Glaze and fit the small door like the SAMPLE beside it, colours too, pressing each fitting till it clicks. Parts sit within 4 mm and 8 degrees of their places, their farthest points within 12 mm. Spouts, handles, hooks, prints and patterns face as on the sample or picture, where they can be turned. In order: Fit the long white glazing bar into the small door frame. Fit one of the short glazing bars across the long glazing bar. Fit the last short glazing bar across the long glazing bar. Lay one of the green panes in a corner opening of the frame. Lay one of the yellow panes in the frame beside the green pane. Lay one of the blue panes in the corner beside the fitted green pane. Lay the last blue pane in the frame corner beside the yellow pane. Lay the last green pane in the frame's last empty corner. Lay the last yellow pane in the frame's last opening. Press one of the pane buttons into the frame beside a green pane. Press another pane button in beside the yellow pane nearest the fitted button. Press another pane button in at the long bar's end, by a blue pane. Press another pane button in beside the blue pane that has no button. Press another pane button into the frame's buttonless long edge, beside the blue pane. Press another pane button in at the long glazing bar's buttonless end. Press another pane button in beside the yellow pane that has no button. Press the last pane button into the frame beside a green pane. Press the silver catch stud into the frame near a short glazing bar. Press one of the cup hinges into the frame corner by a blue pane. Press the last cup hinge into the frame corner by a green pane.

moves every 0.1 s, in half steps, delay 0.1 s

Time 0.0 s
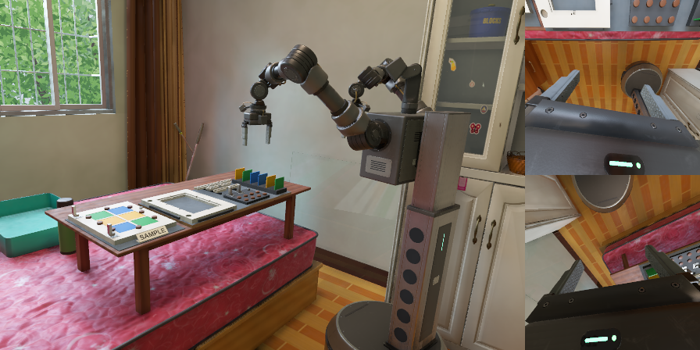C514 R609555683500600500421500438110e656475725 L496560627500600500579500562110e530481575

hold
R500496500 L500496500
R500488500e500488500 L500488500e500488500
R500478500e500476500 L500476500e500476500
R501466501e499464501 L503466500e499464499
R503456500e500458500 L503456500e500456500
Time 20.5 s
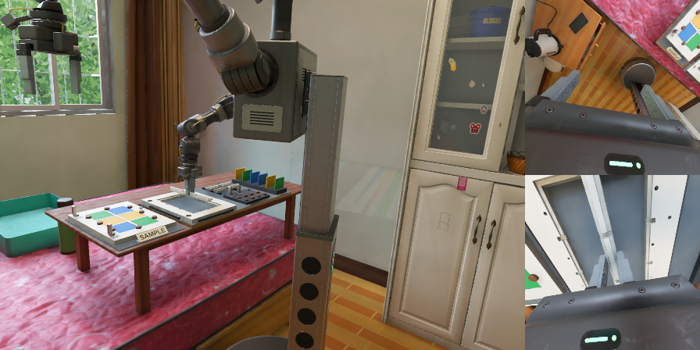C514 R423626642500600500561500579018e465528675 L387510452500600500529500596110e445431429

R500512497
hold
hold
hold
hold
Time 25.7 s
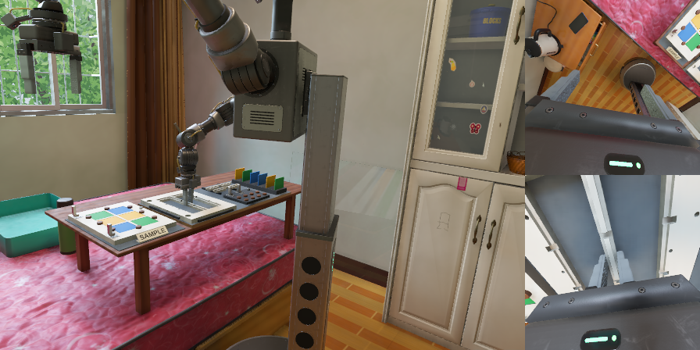C514 R422635641500600500562500578019e464532670 L387510453500600500529500596110e445431429

R504518499
hold
hold
hold
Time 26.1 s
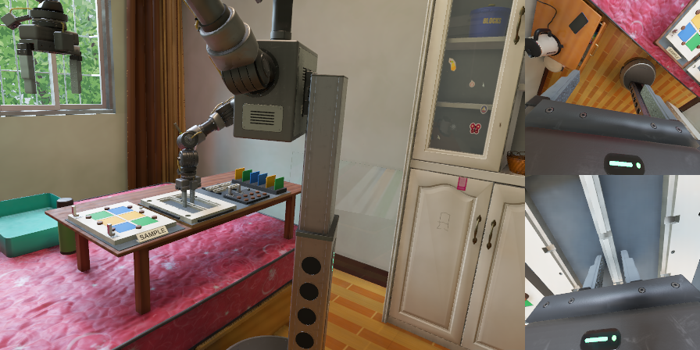C514 R422637641500600500562500578031e464533670 L387510452500600500529500596110e445431429

R501486499
R501464499
R499442501500502500500
R503436508500506500508
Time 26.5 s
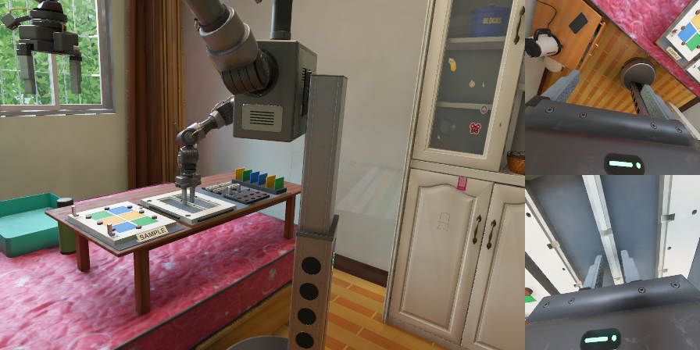C514 R422631641500600500563500578031e464530672 L387510453500600500529500596110e445431429

R510450527500518500500
R516470549500532500500
R527488579499550499500
R533496598499564499500
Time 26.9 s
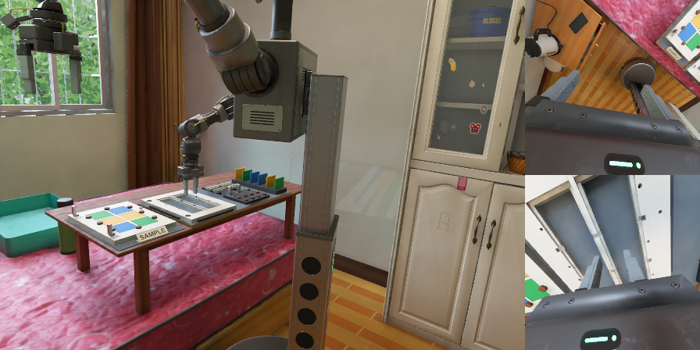C514 R425623649500600500577500564039e470525680 L387510452500600500529500596110e445431429

R539498610500572500500
R537496608500572500500
R539496610500572500500
R536498610500572500500
